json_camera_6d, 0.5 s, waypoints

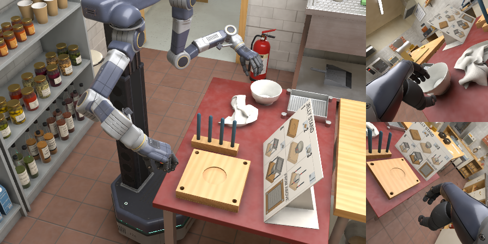R -74 146 1281, 1 77 64, 99 -8 9, 36, tips 15 21 124, 24 72 125, 6 73 125, -10 40 66, -21 39 59. L 340 -240 1997, 28 92 29, -53 -11 84, 45, tips 15 -17 124, 21 -77 125, 4 -77 125, -12 -77 122, -28 -79 109. Base. Camera 1205, 0 -77 -64
{"right": {"position": [-0.074, 0.146, 1.281], "rotation": [-0.118, -0.638, 0.761, 0.993, -0.082, 0.086], "gripper": 0.036, "thumb": [0.015, 0.021, 0.124], "index": [0.024, 0.072, 0.125], "middle": [0.006, 0.073, 0.125], "ring": [-0.010, 0.040, 0.066], "little": [-0.021, 0.039, 0.059]}, "left": {"position": [0.340, -0.240, 1.997], "rotation": [-0.800, 0.387, -0.458, -0.532, -0.107, 0.840], "gripper": 0.045, "thumb": [0.015, -0.017, 0.124], "index": [0.021, -0.077, 0.125], "middle": [0.004, -0.077, 0.125], "ring": [-0.012, -0.077, 0.122], "little": [-0.028, -0.079, 0.109]}, "base": [0.000, 0.000, 0.000]}

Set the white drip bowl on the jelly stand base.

{"right": {"position": [-0.074, 0.146, 1.281], "rotation": [-0.118, -0.638, 0.761, 0.993, -0.082, 0.086], "gripper": 0.036, "thumb": [0.015, 0.021, 0.125], "index": [0.024, 0.072, 0.125], "middle": [0.006, 0.072, 0.125], "ring": [-0.010, 0.040, 0.067], "little": [-0.021, 0.039, 0.059]}, "left": {"position": [0.353, -0.200, 2.010], "rotation": [-0.800, 0.388, -0.458, -0.533, -0.110, 0.839], "gripper": 0.029, "thumb": [0.015, -0.024, 0.124], "index": [0.021, -0.067, 0.125], "middle": [0.004, -0.067, 0.125], "ring": [-0.012, -0.068, 0.122], "little": [-0.028, -0.071, 0.109]}, "base": [0.000, 0.000, 0.000]}
